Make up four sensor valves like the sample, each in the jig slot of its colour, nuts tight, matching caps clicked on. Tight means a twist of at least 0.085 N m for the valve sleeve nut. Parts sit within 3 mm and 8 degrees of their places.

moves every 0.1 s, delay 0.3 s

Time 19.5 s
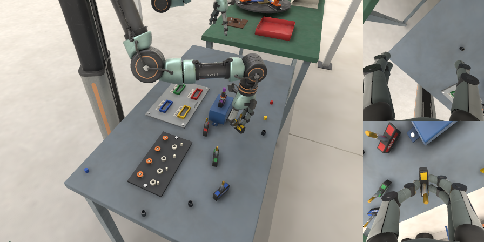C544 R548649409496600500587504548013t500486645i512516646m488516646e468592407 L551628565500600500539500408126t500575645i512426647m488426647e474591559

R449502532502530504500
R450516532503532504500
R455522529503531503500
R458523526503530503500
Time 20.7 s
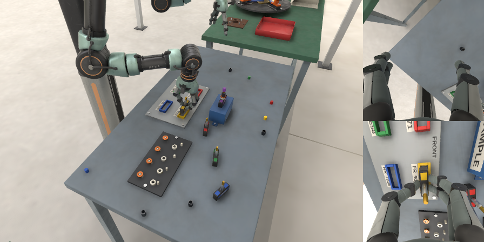C544 R504655437492599514590513457013t500486645i512516646m488516646e430594419 L551628565500600500539500408126t500575645i512426647m488426647e474591559

L499499500
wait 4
R499500500
hold
hold
hold
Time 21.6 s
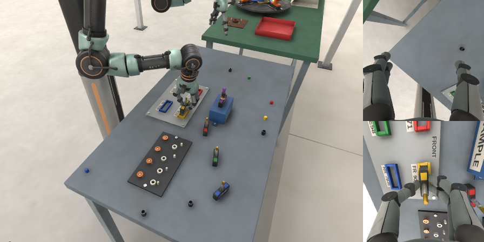C544 R504655437492599514590513458013t500486645i512516646m488516646e430594419 L551628565500600500539500408126t500575645i512426647m488426647e474591559

R499500501499500499500
R498502502497499498500
R498503502497499498500
R499503501
R499503500
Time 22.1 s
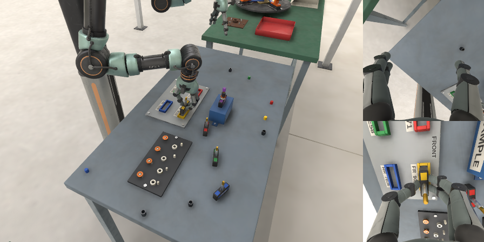C544 R504656438493599512590511458013t500486645i512516646m488516646e429594421 L551628565500600500539500408126t500575645i512426647m488426647e474591559

R499503499
hold
R500500498
R500500498499500499500
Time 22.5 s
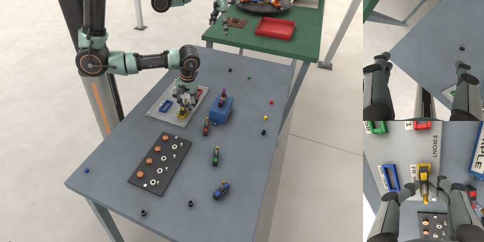C544 R504658438494599511590510458013t500486645i512516646m488516646e428594423 L551628565500600500539500408126t500575645i512426647m488426647e474591559

R499502499498500497500
R498504500496500496500
R497505502494500496500
R498505503493500496500
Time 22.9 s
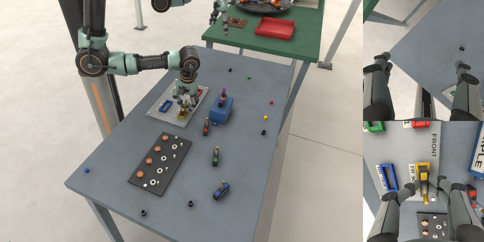C544 R504659437496599510590508458013t500486645i512516646m488516646e427594423 L551628565500600500539500408126t500575645i512426647m488426647e474591559

R498504503493500497500
R498504502494500498500
R499503501496500498500
R499500501
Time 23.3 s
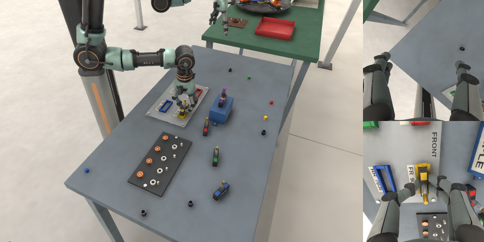C544 R503661438501600500591499458013t500486645i512516646m488516646e424593433 L551628565500600500539500408126t500575645i512426647m488426647e474591559

hold
hold
Rt500509497i500492497m500492497
Rt500503499i500497499m500497499
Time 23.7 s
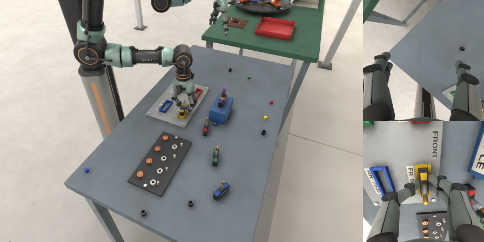C544 R503662439503600497591496458013t500486645i512516646m488516646e423593436 L551628565500600500539500408126t500575645i512426647m488426647e475591559

Rt500499500i500501500m500501500
Rt500498500i500502500m500502500
Rt500497500i500503500m500503500
Rt500496500i500504500m500504500
Ri500503500m500503500
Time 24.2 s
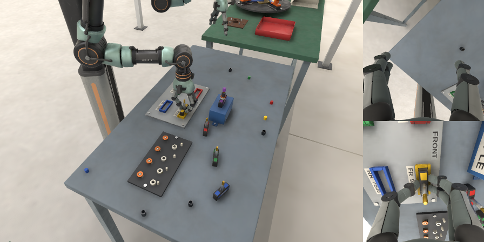C544 R503662439503600497591496458015t500485646i512517646m488517646e423593436 L551628565500600500539500408126t500575645i512426647m488426647e475591559

Rt500496500i500501500m500501500
hold
hold
R499498500t500497500i500502500m500502500
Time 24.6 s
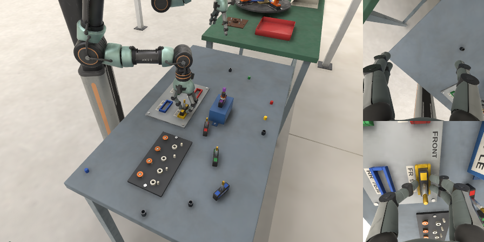C544 R503662439503600497591496458023t500480646i512521646m488521646e423593436 L551628565500600500539500408126t500575645i512426647m488426647e474591559

R499491500
R499483499
R499470498
R500460496
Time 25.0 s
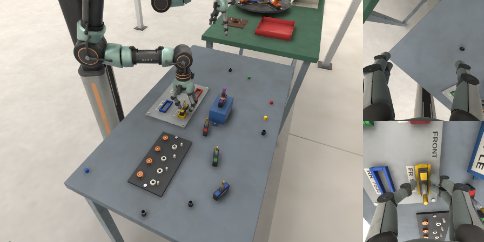C544 R503661439503600497591496458027t500477646i512521646m488521646e423593436 L551628565500600500539500408126t500575645i512426647m488426647e474591559

R503465487500498501500
R507479475500496501500
R510490463501494501500
R512497456501494501500
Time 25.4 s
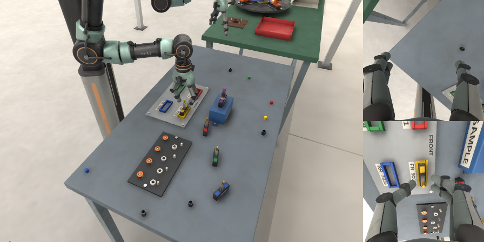C544 R504647437503600497591496458030t500476646i512523646m488523646e423593433 L551628565500600500539500408126t500575645i512426647m488426647e474591559

R513500453501494500500
R514500450501495500500
R514500448500496500500
R516499444500499500500
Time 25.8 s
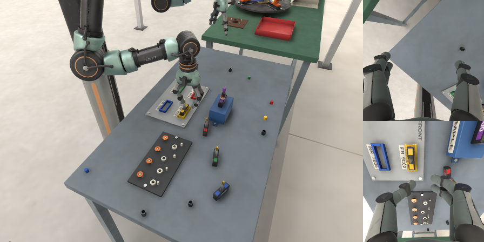C544 R508644424502600497594497465030t500476646i512523646m488523646e429591409 L551628565500600500539500408126t500575645i512426647m488426647e475591559

R517499437501502501500
R518499435501507500500
R519500436501511500500
R518500436500515500500
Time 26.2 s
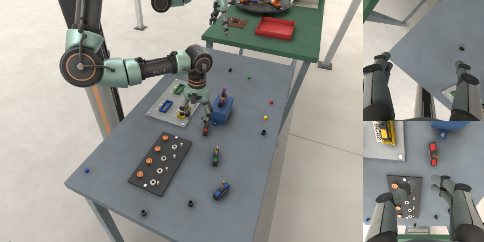C544 R516644397501600498595498470030t500476646i512523646m488523646e442569371 L551628565500600500539500408126t500575645i512426647m488426647e474591559

R518499436500518500500
R517499440500520500500
R516499443500522500500
R511499457500519500500
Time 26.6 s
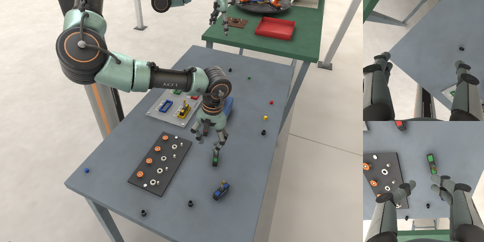C544 R524645368500600499588500452030t500476646i512523646m488523646e451559363 L551628564500600500539500408126t500575645i512426647m488426647e474591559

R507499473500513500500
R503499486499507500500
hold
hold
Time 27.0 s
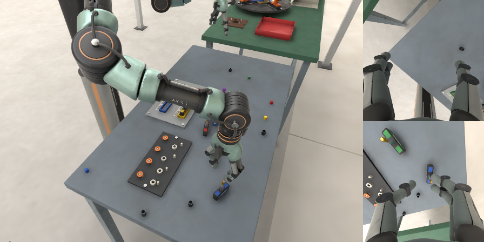C544 R531645348500600501572501430030t500476646i512523646m488523646e457560365 L551628564500600500539500408126t500575645i512426647m488426647e474591559

hold
hold
hold
R499499501
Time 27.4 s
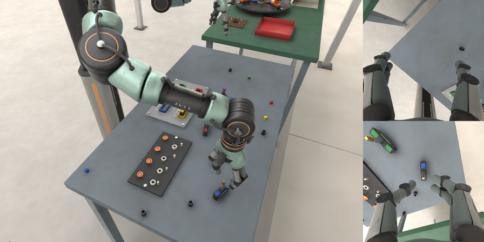C544 R532645344499600500567501426030t500476646i512523646m488523646e459561365 L551628565500600500539500408126t500575645i512426647m488426647e474591559

hold
hold
R499498501
hold
R499498501
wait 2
R499503501
R500509502500501499500
R500519502
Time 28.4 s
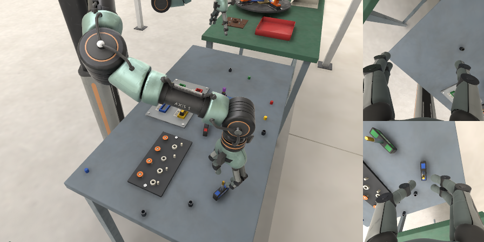C544 R532645344499600500567501426030t500476646i512523646m488523646e459561365 L551628564500600500539500408126t500575645i512426647m488426647e474591559

R500529501
R500530501
R499527501499500500500t500502500i500499500m500499500
R499519501t500505500i500496500m500495500
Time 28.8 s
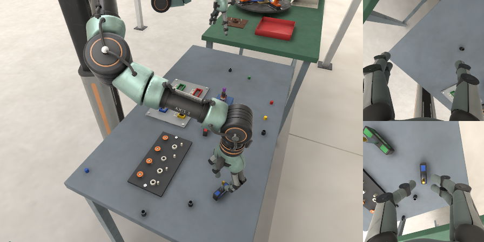C544 R532653344500600501567500426030t500476646i512523646m488523646e462567370 L551628565500600500539500408126t500575645i512426647m488426647e474591559

R499512502t500505500
R499505501t500505500i500496500m500495500
R499501501t500505500i500496500m500495500
Rt500505500i500496500m500495500
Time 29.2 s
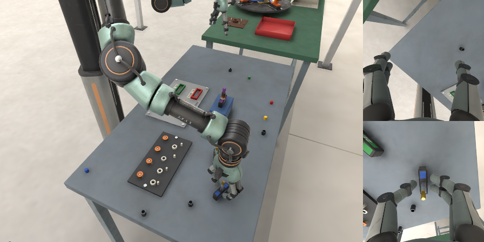C544 R532663344500600500567500426023t500480646i512520646m488519647e466573376 L551628565500600500539500408126t500575645i512426647m488426647e474591559

Rt500505500i500496500m500495500
Rt500500499i500495500m500500499
R499492500t500504498i500498499m500497499
R499481500t500510496i500495498m500493497
R499465500t500515494i500492496m500490496
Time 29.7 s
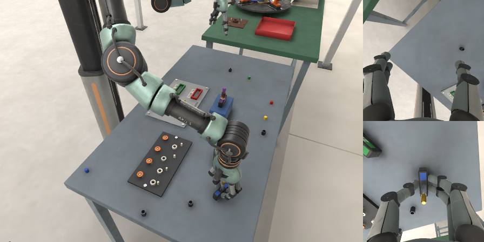C544 R532664344500600500567500426015t500484646i512516647m488516647e466573376 L551628565500600500539500408126t500575645i512426647m488426647e474591559

R498450500i500491496m500489496
R498452501
R498465502
R499480502501501500500
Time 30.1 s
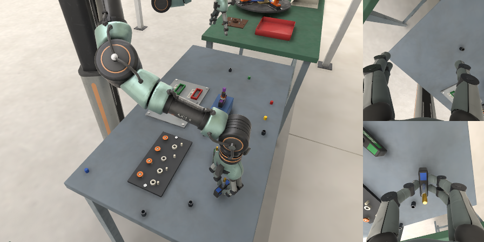C544 R533656344500600500567500426013t500485645i512516646m488515646e463569372 L551628564500600500539500408126t500575645i512426647m488426647e474591559

R500492501
R500497501
hold
hold
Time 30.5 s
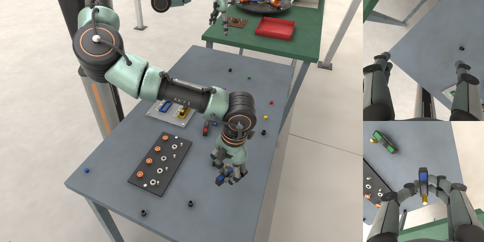C544 R532641344500600500566500425013t500485645i512515646m488515646e458558363 L551628565500600500539500408126t500575645i512426647m488426647e474591559

hold
hold
R498498501
hold
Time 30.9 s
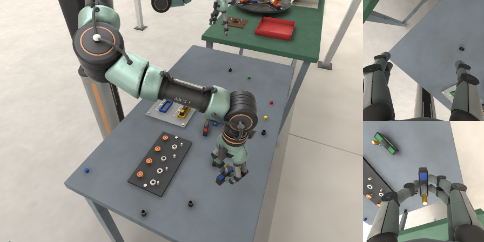C544 R532640344500600500566500425013t500485645i512515646m488515646e459558363 L551628564500600500539500408126t500575645i512426647m488426647e474591559

hold
hold
B497499504
B489496512
B479493522
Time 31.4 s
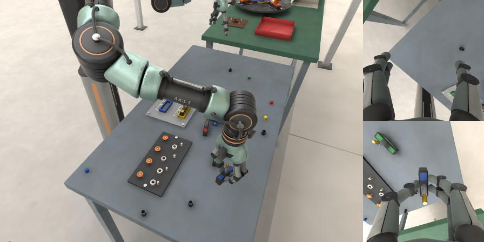C544 R532640344500600500566500425013t500485645i512515646m488515646e458557363 L551628565500600500539500408126t500575645i512426647m488426647e474591559

B469490532
B461486541
B454483549
B447480558
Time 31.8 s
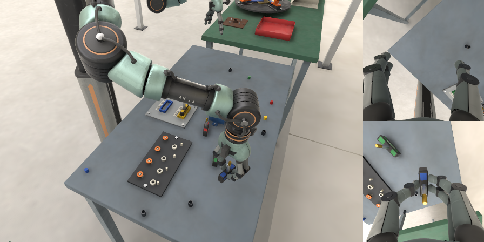C544 R534641348500600500571500429013t500485645i512515646m488515646e458557361 L539628569500600500544500410126t500575645i512426647m488426647e462591558

B443478562
B439476566
B437475569
B437476569
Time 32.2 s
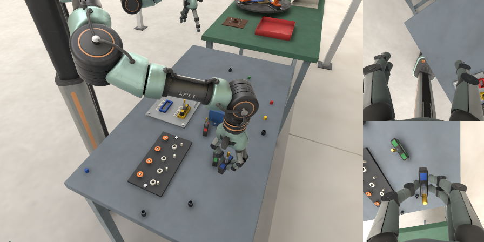C544 R534640356500600500582500442013t500485645i512515646m488515646e458557357 L502628575500600500559500419126t500575645i512426647m488426647e429591552

B439477566
B442478563
B447479558
B452482552
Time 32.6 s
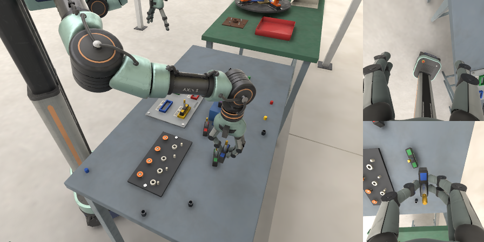C544 R533640367500600500592500460013t500485645i512515646m488515646e459557353 L457627574500600500574500433126t500575645i512426647m488426647e390591536

B460485544
B467488537
B477492526
B485495516
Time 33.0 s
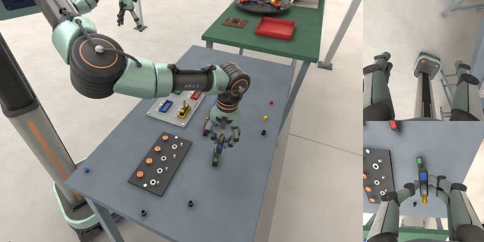C544 R532640375500600500597500476013t500485645i512515646m488515646e461558349 L423627567500600500584500446126t500575645i512426647m488426647e363591519

hold
R500499501
hold
hold
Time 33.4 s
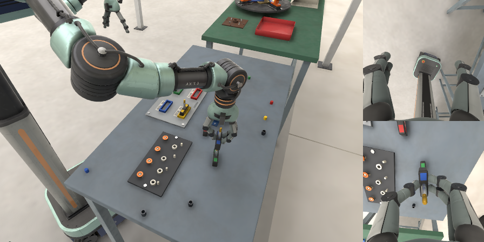C544 R531640378500600500598500481013t500485645i512515646m488515646e461558348 L412627564500600501587500450126t500575645i512426647m488426647e355591513

hold
hold
hold
hold
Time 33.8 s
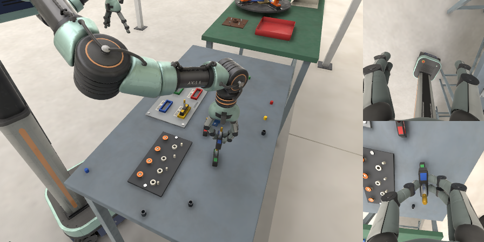C544 R532640378500600500598500481013t500485645i512515646m488515646e461557348 L413628565500600500587500450126t500575645i512426647m488426647e355591513

hold
hold
R494499506500499500500
R488499514501498500500
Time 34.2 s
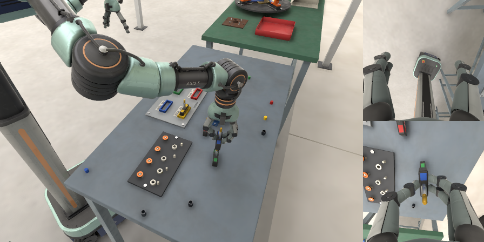C544 R531640378500600500598500481013t500485645i512515646m488515646e461557348 L412628564500600500587500450126t500575645i512426647m488426647e355591513

R479499527501496501500
R472500539502495502500
R466501548502496503500
R463501552502498503500
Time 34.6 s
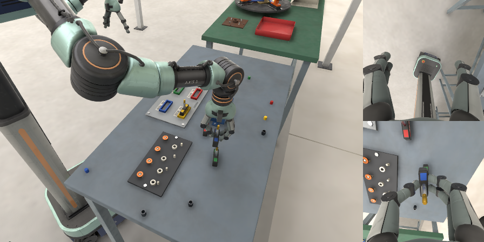C544 R527641384499600501599501484013t500485645i512515646m488515646e460558347 L412627564500600500587500450126t500575645i512426647m488426647e355591513

R463501553503501502500
R463501553503504502500
R463502552503507503500
R463503552503509503500
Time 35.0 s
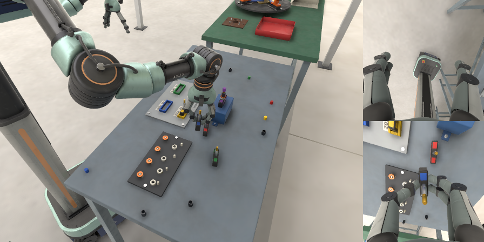C544 R514641403496600504599504488013t500485645i512515646m488515646e456566351 L412628564500600500587500450126t500575645i512426647m488426647e355591513

R464509551503511503500t500512495
R466515549502512502500
R468522545502512502500
R472523539502510501500
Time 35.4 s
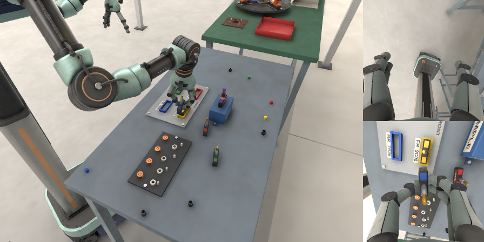C544 R498643426493599509597509477013t500485645i512515646m488515646e447581363 L412628564500600500587500450126t500575645i512426647m488426647e355591513

R481519525502507501500
R489513514502504500500
R495507505501502500500
hold
